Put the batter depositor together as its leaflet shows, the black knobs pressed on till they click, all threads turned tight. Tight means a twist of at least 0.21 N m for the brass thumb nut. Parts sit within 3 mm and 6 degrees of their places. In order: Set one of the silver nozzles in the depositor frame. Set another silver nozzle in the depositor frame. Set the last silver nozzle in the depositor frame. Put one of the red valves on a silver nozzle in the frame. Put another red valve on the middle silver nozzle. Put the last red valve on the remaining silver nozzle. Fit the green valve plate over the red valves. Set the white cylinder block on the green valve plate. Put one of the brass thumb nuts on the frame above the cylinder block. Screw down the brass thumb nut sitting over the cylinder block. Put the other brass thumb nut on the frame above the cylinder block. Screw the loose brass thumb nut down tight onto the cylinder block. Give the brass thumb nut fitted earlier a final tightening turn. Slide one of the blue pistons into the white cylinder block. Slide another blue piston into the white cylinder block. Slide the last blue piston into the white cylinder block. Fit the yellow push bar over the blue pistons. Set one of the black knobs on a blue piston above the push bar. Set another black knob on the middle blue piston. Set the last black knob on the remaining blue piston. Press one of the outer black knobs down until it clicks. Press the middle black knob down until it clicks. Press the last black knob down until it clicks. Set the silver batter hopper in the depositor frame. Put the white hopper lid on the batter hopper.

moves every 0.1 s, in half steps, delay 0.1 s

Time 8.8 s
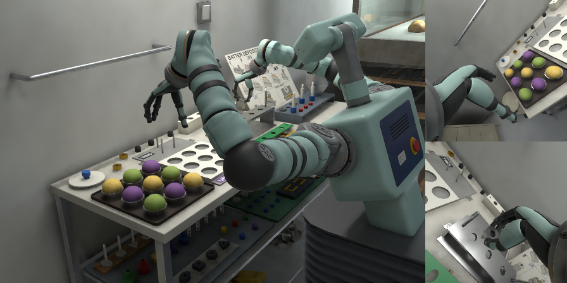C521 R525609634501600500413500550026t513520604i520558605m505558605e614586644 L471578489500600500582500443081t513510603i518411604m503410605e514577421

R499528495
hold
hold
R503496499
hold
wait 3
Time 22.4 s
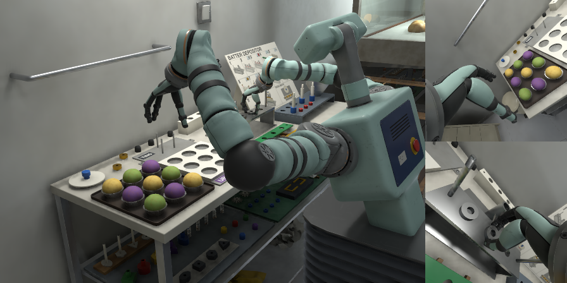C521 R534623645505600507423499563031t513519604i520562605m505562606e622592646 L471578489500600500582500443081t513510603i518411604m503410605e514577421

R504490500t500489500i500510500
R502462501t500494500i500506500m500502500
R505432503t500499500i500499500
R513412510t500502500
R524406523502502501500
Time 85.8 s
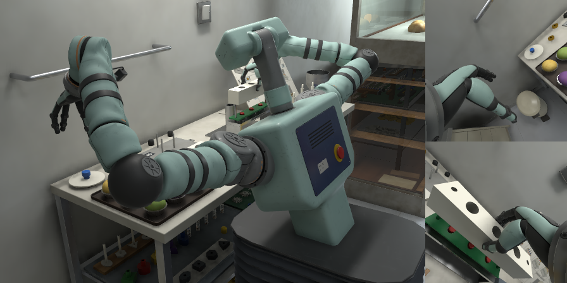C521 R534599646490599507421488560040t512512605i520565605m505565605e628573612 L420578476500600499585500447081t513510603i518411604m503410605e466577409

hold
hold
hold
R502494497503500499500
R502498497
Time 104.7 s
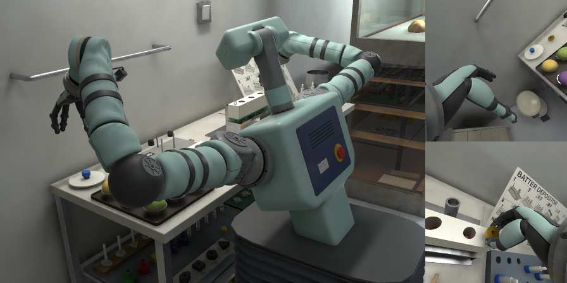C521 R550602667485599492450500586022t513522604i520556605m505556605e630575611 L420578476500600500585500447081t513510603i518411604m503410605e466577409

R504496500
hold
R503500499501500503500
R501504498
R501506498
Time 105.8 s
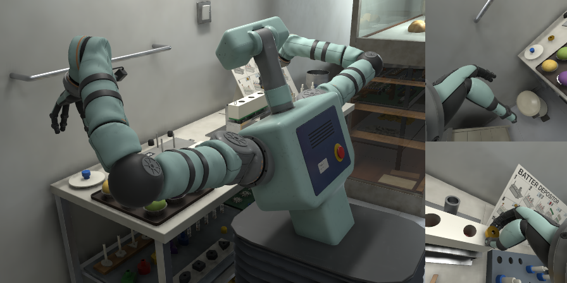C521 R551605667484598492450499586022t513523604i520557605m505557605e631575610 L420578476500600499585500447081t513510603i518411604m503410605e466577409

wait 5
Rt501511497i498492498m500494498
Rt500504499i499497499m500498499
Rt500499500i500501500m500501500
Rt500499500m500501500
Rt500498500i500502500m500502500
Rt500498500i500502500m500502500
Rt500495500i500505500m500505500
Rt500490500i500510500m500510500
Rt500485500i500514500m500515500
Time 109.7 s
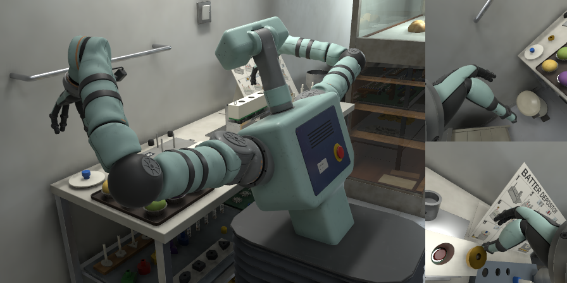C521 R546605679500600499450501587057t510511605i520580606m505580605e620573620 L420578476500600499585500447081t513510603i518411604m503410605e466577409

R512498477t498486498
R503496476t502486498
R493496477t505487499
R487496480t508491499
R483496486t510495500
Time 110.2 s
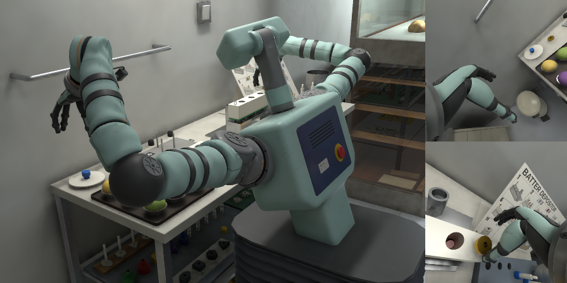C521 R547605674500600500449500586073t504494603i520580606m505580605e623573617 L421577476500600499585500447081t513510603i518411604m503410605e466577409

R480498494t510500501
R480498501t509503501
R484496511t507506502
R489498517t504507502
R499498521t500508502
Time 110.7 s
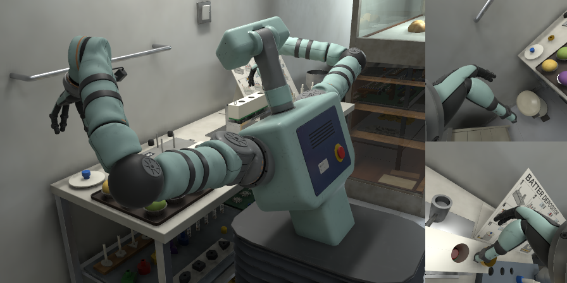C521 R542605675500600500449500586077t518490603i520580606m505580605e620573620 L420578475500600500585500447081t513510603i518411604m503410605e466577409

R509498520t497509502
R515498514t494510501
R521498511
R526500507t488507501
R528500501t485502501
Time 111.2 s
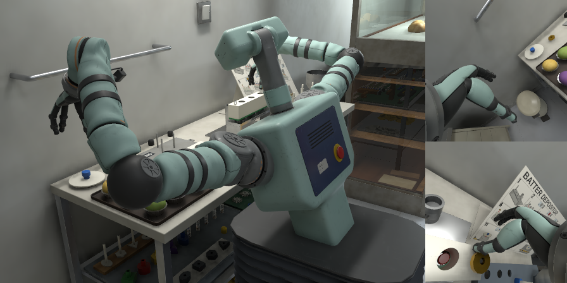C521 R543605678500600499450500587065t526503604i520580606m505580605e619573621 L420578475500600500585500447081t513510603i518411604m503410605e466577409

R528500494t483497500
R524502485t481490499
R517504478t482483498
R509502475t486475497
R495498475t496474496
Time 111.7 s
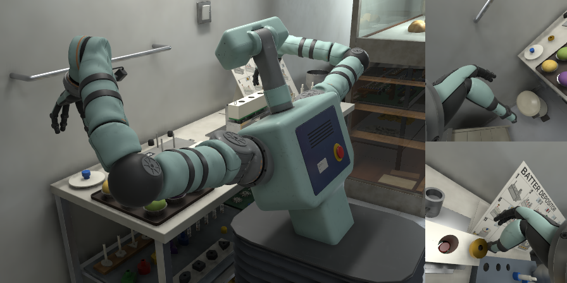C521 R548605676500600499450501587056t504512605i520580606m505580605e622573617 L421577476500600499585500447081t513510603i518411604m503410605e466577409

R484496480t502481497
R480498490t506489498
R481498500t507495500
R484498506t508500501
R490498512t508504502
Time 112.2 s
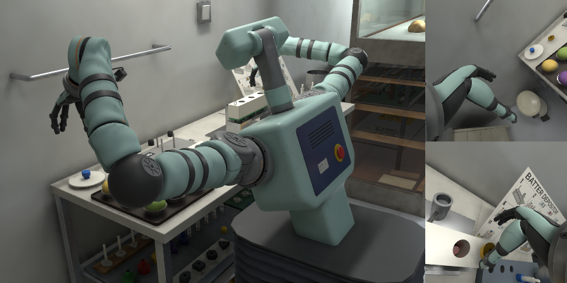C521 R544605673500600499449501586081t506486601i520580606m505580605e621573618 L420578476500600499585500447081t513510603i518411604m503410605e466577409

R494498517t507508503
R499498521t503511503
R508498522t499513502
R516500520t494513502
R525500513t492511501
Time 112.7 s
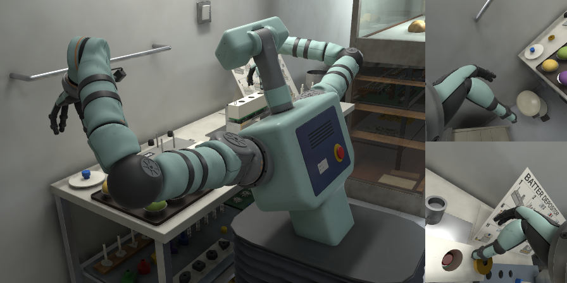C521 R542605677500600499450501587075t523493603i520580606m505580605e618573621 L420578475500600500585500447081t513510603i518411604m503410605e466577409

R530500505t486509501
R530502498t486505501e515506491
R529504492t484499501
R523504486t483490500
R516504479t480483499
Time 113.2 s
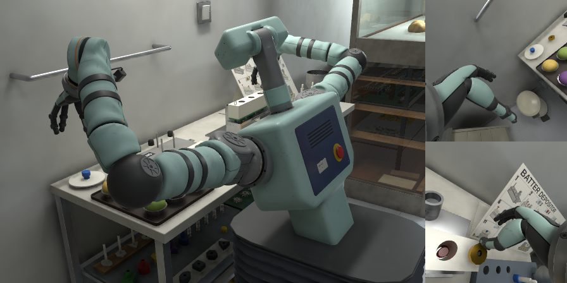C521 R546605677500600499450501587050t519518604i520580606m505580605e621573619 L420578476500600499585500447081t513510603i518411604m503410605e466577409

R514504471t485476498
R516502468t492473497
R511496479t500479497
R503496492t508495501
Rt511503503
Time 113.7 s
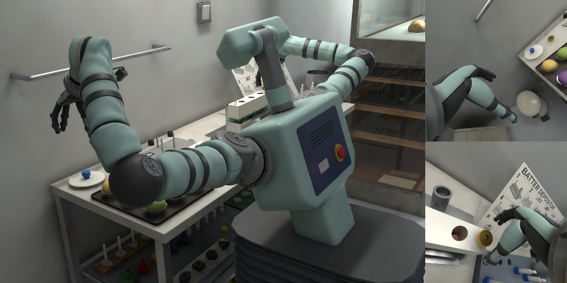C521 R550605672500600500450500586075t501492602i520580606m505580605e625573615 L421577475500600500585500447081t513510603i518411604m503410605e466577409

hold
Rt506505501
R504496498
R501496498
R492498505
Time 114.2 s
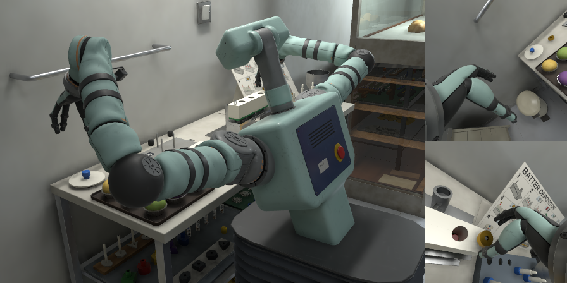C521 R550605672500600500449500586070t513498604i520580606m505580605e625573615 L420577476500600499585500447081t513510603i518411604m503410605e466577409

R485498512
R482496505
R482496495t500503501
R481496497t502505501
R479498503t503507502
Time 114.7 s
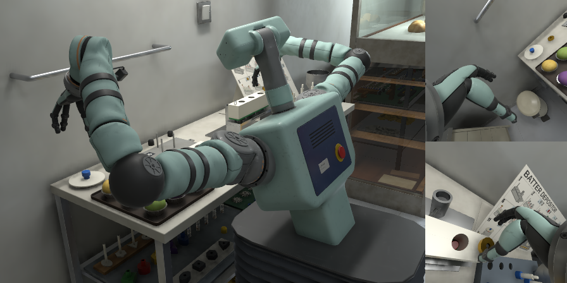C521 R546605673500600500449500586075t510493603i520580606m505580605e623573617 L421577476500600500585500447081t513510603i518411604m503410605e466577409

R481498511t504509502
R486498517t502511502
R496498521t499513502
R508498522t496512502
R515498517t494509501
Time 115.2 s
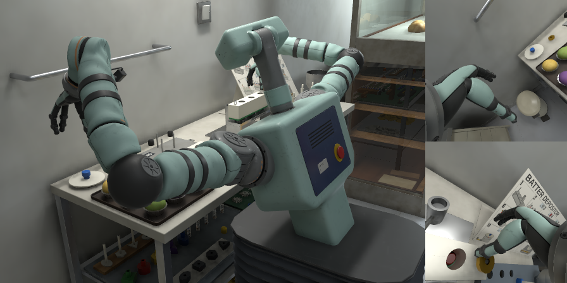C521 R542605676500600499450501586069t520498605i520580606m505580605e619573621 L420578475500600500585500447081t513510603i518411604m503410605e466577409

R520498513t491506500
R525498506t489501499
R525498497t490496499
R524500489t491492499
R518500483t494488499
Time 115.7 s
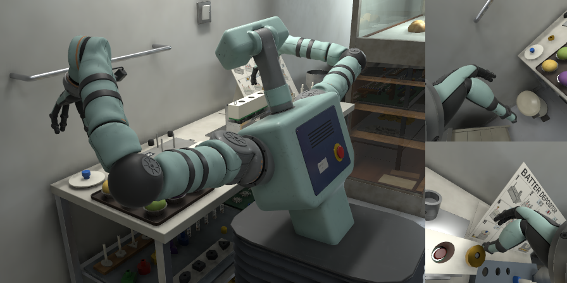C521 R546605679500600499450500586056t511511605i520580606m505580605e620573619 L420578476500600499585500447081t513510603i518411604m503410605e466577409

R510498478t498485499
R501496477t502485499
R492496478t505487499
R486496481t508490499
R480496490t511495500
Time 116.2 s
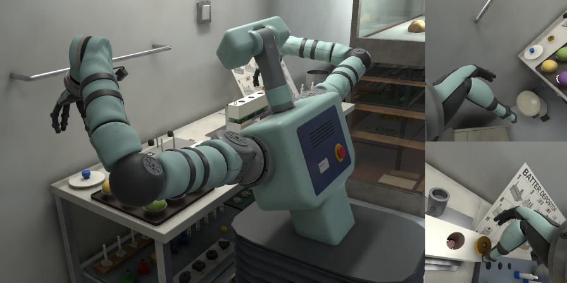C521 R547606674500600500449500586073t504494603i520580606m505580605e623573617 L421577476500600499585500447081t513510603i518411604m503410605e466577409

R478496498t511499500
R481498504t510504501
R485498512t507507501
R493498519t503508502
R501498520t500508502
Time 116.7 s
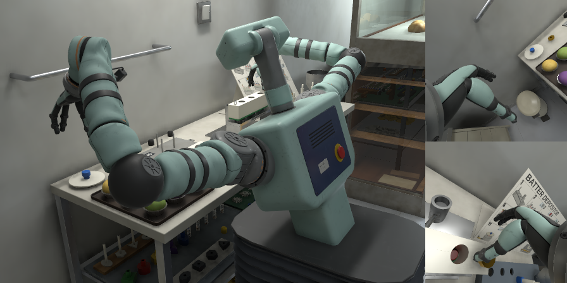C521 R542605675500600499449501586076t518491603i520580606m505580605e619573620 L420578475500600500585500447081t513510603i518411604m503410605e466577409

R511498519t497508502
R516498515t494508501
R522498510t493507501
R527500506t489505501
R535500508t486502501
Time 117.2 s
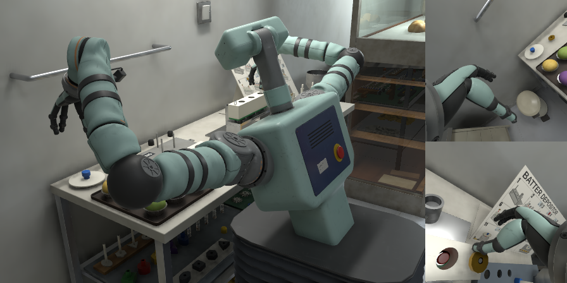C521 R544605678500600499450500587066t528502604i520580606m505580605e619573620 L420578475500600500585500447081t513510603i518411604m503410605e466577409

R537502512t483497501
R528502508t481490500
Rt481487498
R504496498t495493499
Rt502497500
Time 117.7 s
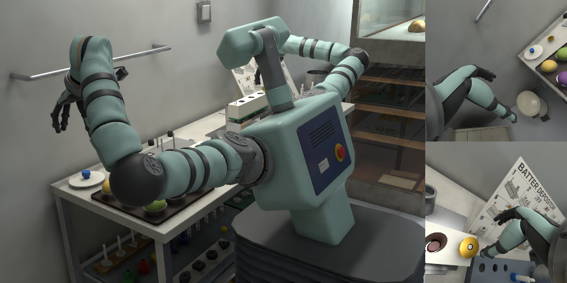C521 R550605680500600499450500586068t507500605i520580606m505580605e622573618 L421577476500600500585500447081t513510603i518411604m503410605e466577409

Rt506499500
Rt505500500
R501490498t502503500i500496500m500495500
R500474496t501509500i500490500m500489500
R485466486500498500500t500512500i500489500m500488500
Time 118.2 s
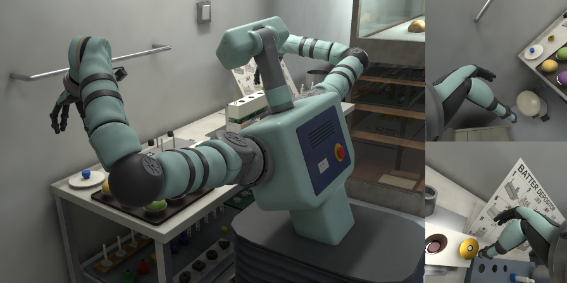C521 R549604680500600499449500586066t512499605i520578606m505578605e621573618 L421577476500600499585500447081t513510603i518411604m503410605e466577409

R459470464500492500500t500511500i500490500m500493500
R436478445500488500500t500504500i500496500m500495500
R423488434500486500500t500503500i500497500
R419494429500484500500
R418496428500484500500t501507499i499496499m500496499
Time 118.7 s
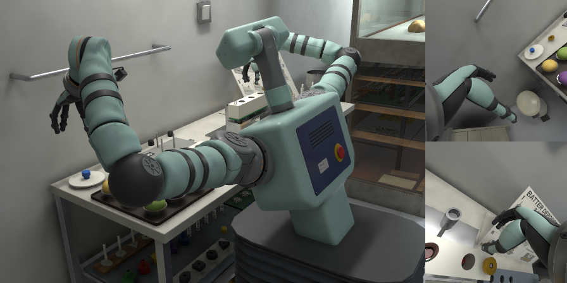C521 R534599668500600500441500581044t512510605i520567606m505567605e616572622 L420578476500600499585500447081t513510603i518411604m503410605e466577409

R418496428499484502500t500502500i500499500m500499500
R418496428499484502500t500505500i500497500m500497500
R418496428500484500500t500498500i500501500m500501500e433500531
R418498428500484500500m500501500e426494526
R418496428499484502500
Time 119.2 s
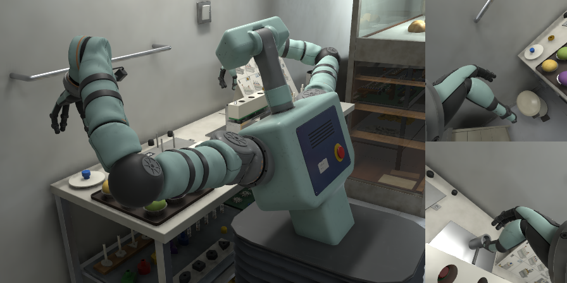C521 R510599648501600500430500571038t513514604i520565605m505565605e601573631 L420578476500600499585500447081t513510603i518411604m503410605e466577409

R419496429499484502500t500499500
R419498429499484502500
R418498431499484502500
R417498430499484502500
R419498429502484501500
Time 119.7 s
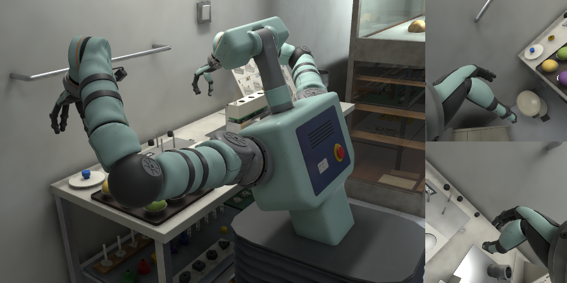C521 R487599628500600499420501560041t513512604i520566605m505566605e578572635 L420578476500600499585500447081t513510603i518411604m503410605e466577409

R419496429502484501500
R419496429499484502500
R419498429499484502500
R419498429499484502500
R420496432501484503500
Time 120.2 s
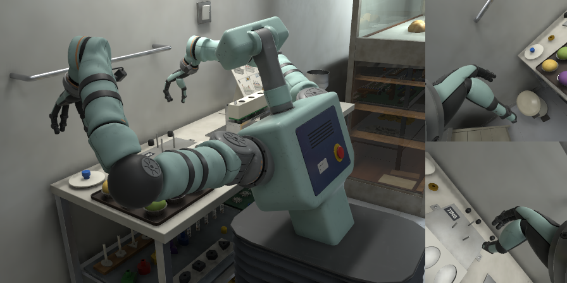C521 R463599609501600500412501547041t513512604i520566605m505566605e552571631 L420578475500600499585500447081t513510603i518411604m503410605e466577409

R420496432501484503500
R418498431499484502500
R418498431499484502500
R420498432501484503500
R420500432501484503500
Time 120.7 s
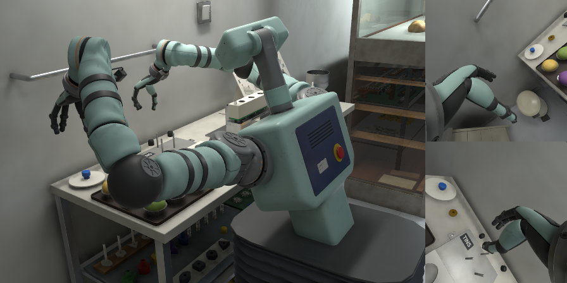C521 R440599589501600500406501533041t513512604i520566605m505566605e528572618 L420578475500600499585500447081t513510603i518411604m503410605e466577409

R425512435500484504500
R432538442500486504500
R444564454499486502500
R458584469499488502500
R474596481501490503500
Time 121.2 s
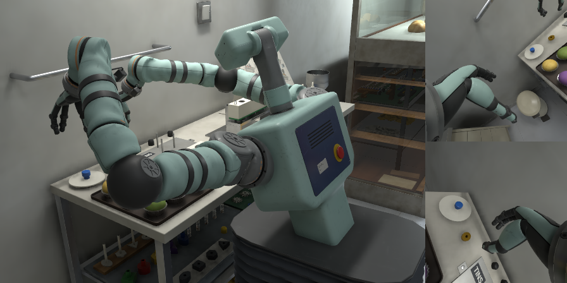C521 R420610573501600500402501519041t513512604i520566605m505566605e511579600 L420578475500600500585500447081t513510603i518411604m503410605e466577409

R486600489
R493594493e493550496
R499578497
R503552499
R504522500
